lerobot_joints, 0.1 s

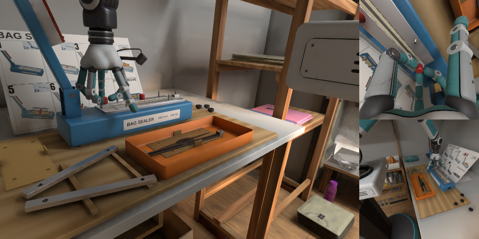R joints -28 49 86 0 46 -65, 599 283 99, 0 0 -100, -4 100 0, 19, tips 0 -18 132, 99 -32 141, 11 14 132, -10 14 131, -90 -30 145. Torso joints 785. Base. Camera 33 494 264, 72 -61 -33, -63 -78 6
{"j1.pos": -27.6, "j2.pos": 48.5, "j3.pos": 85.7, "j4.pos": 0.1, "j5.pos": 45.8, "j6.pos": -64.8, "grip.pos": 12, "thumb_x.pos": 0.0, "thumb_y.pos": -17.6, "thumb_z.pos": 131.5, "index_x.pos": 99.0, "index_y.pos": -31.9, "index_z.pos": 140.7, "middle_x.pos": 10.8, "middle_y.pos": 13.7, "middle_z.pos": 131.6, "ring_x.pos": -9.9, "ring_y.pos": 13.9, "ring_z.pos": 130.8, "little_x.pos": -90.2, "little_y.pos": -29.8, "little_z.pos": 144.7, "t1.pos": 784.6, "forward.pos": 0.0, "left.pos": 0.0, "turn_left.pos": 0.0}

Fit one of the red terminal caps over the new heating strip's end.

{"j1.pos": -27.6, "j2.pos": 47.5, "j3.pos": 85.9, "j4.pos": 0.1, "j5.pos": 46.6, "j6.pos": -64.8, "grip.pos": 18, "thumb_x.pos": 0.0, "thumb_y.pos": -22.4, "thumb_z.pos": 132.5, "index_x.pos": 108.1, "index_y.pos": -35.0, "index_z.pos": 133.6, "middle_x.pos": 13.9, "middle_y.pos": 18.5, "middle_z.pos": 132.2, "ring_x.pos": -13.5, "ring_y.pos": 18.7, "ring_z.pos": 132.4, "little_x.pos": -105.4, "little_y.pos": -34.4, "little_z.pos": 135.3, "t1.pos": 784.7, "forward.pos": -0.1, "left.pos": 0.1, "turn_left.pos": 0.0}
